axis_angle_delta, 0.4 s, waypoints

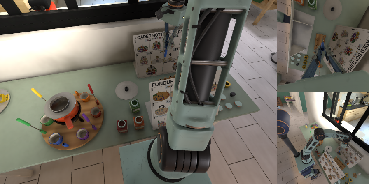R 519 -163 336, -2 0 -100, 84 54 -1, 11. Base. Camera -11 118 750, 55 -13 -83, -23 -97 0

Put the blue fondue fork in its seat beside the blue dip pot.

position: -3.0 14.4 1.8; rotation: 0.01 -0.02 1.00 25.2; gripper: 0.0
base: 0.0 0.0 0.0
